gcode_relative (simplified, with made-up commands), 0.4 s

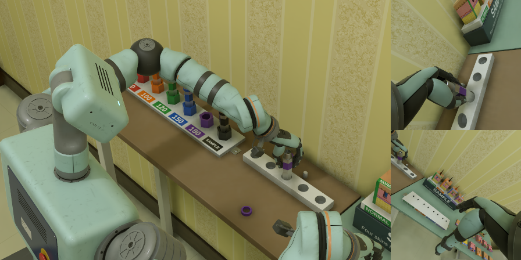R 317 -472 329, 0 0 -100, 100 0 0, 81, tips 13 -10 103, 18 89 104, 3 90 105. L 575 -32 70, 0 0 -100, -92 38 0, 16, tips 12 -24 104, 20 -53 105, 5 -51 104. Base. Camera -212 -875 1237, 39 63 -67, 82 -57 -5

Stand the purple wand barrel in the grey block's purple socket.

T2 G91 G1 X-12.7 Y29.4 Z43.5 A0.0 B0.0 C0.0 S0.9
